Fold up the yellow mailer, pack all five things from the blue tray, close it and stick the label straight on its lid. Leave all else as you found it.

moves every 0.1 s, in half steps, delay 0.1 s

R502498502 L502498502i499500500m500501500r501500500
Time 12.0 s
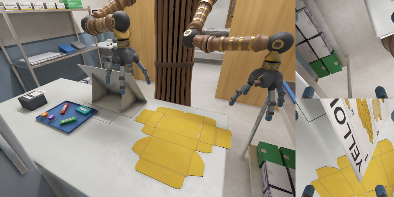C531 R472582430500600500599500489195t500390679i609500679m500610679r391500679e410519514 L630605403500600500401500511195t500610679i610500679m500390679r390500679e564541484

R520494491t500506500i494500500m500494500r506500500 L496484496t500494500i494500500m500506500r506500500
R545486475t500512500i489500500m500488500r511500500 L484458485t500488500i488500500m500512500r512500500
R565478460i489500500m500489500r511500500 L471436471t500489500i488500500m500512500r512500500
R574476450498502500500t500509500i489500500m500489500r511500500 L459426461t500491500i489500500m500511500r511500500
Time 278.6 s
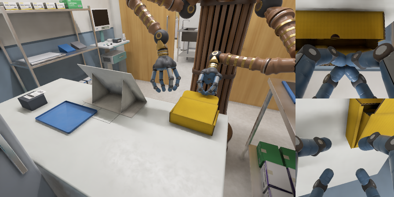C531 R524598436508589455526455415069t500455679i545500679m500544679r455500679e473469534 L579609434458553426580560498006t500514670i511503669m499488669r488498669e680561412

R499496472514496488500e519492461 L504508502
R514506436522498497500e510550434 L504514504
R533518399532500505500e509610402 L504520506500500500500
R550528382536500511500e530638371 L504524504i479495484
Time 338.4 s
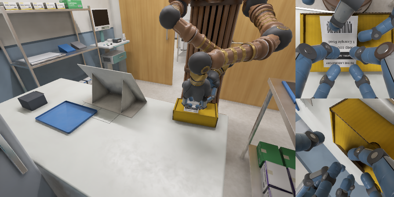C531 R564611435428556460561525425100t500440679i518504681m500560679r478501680e530511469 L558609415516588544588467535031t500525679i525500679m500475679r475500679e642535426

R500498502
L500496502
hold
hold
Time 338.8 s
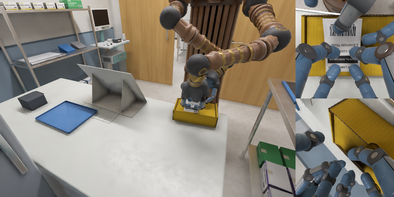C531 R564611435428556459561524424100t500440679i518504681m500560679r478501680e531512469 L557610416516588544588467535031t500525679i525500679m500475679r475500679e642535426

L500506506502500498500
R500500502 L502516510508500498500
L502520512510500498500
R500502502 L502518510506500498500
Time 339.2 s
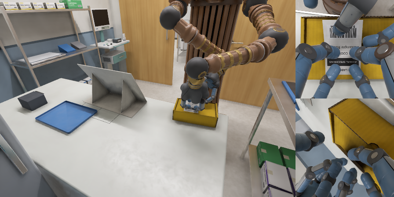C531 R564611435428556459561524424100t500440679i518504681m500560679r478501680e531512469 L558613417517586548587464533031t500525679i525500679m500475679r475500679e640537427

L500514508504500498500
R500500502 L500512504
L500510502
R500500502 L502510504
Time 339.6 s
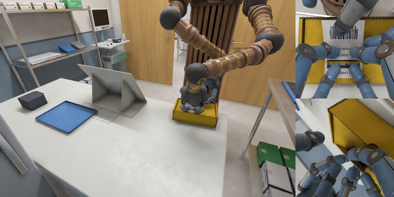C531 R564611435428556459561524424100t500440679i518504681m500560679r478501680e531512469 L558616418518585550587462532029t500525679i525500679m501476678r476501678e638539429

L502508504
Lm498497501
Lm497496502r496498502
Lm496495502r495497502
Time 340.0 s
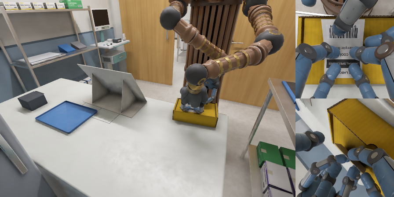C531 R564612435428556459561524424100t500440679i518503681m500560679r478501680e531512469 L558616418518585550587463532027t500525679i525500679m502478677r478502677e638539429

Lr495497503
Lm496494503r494496503
Lm495494503
Lm495493503r493496503
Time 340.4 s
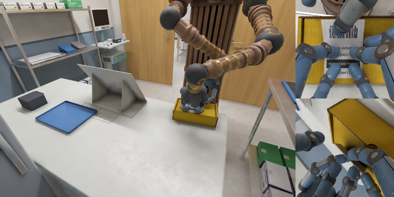C531 R564612435428556459561524424100t500440679i518503681m500560679r478501680e531512469 L558616418518585550587463532028t500525679i525500679m502478678r478501677e638539429

L500506504
R500500504 Lm494492504r492495504
hold
Lm494491504r492495504
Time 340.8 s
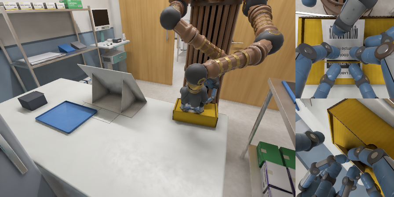C531 R564612435428556459561524424100t500440679i518504681m500560679r478501680e531512469 L558616418518585550587463532028t500525679i525500679m501478678r477501678e638539429

R500498504 Lr491495504
Lm494490504
Lr491494504
R502498504 Lm494489504r490494505
Lm493489504
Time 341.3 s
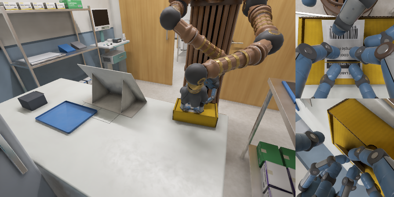C531 R564612436428556459561524424100t500440679i518504681m500560679r478501680e531512469 L558616418518585550587462532028t500525679i525500679m501478678r477501678e638539429

Lr489494505
R500498504 Lm493488504
R500498504
Rr499500499 Lr488494505
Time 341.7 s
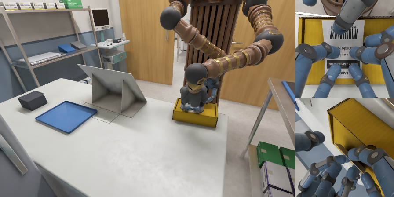C531 R564612436428556459561524424100t500440679i518504681m500560679r478501680e531512469 L558616418518585550587462532029t500525679i525500679m500477678r477501678e638539429

R500500502r498499499 Lm494488505
Lr488493505
hold
Lm494487505r487493504
R500498504
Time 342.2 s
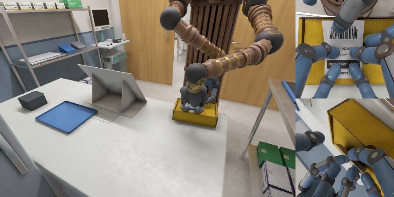C531 R564612436428556459561524424100t500440679i518504681m500560679r476500679e531513469 L558616418518585550587462532029t500525679i525500679m500476678r477500679e637539429

R504498506
R506500508 Lr487493505
R506500508
R506498510e506496498 Lm495486506
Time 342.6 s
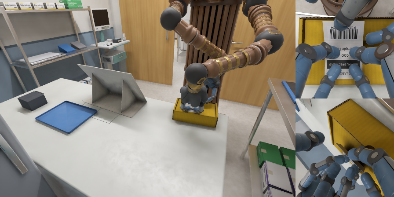C531 R565612437428556459561524424100t500440679i518504681m500560679r476500679e531513469 L558616418518585550587462532029t500525679i525500679m499476678r476500678e638539429

R506498512502500500500e512484496 Lr487493505
R509496520506500498500e518470493 Lm496486506
R511490530510500496500e512470496
R513490534512500496500
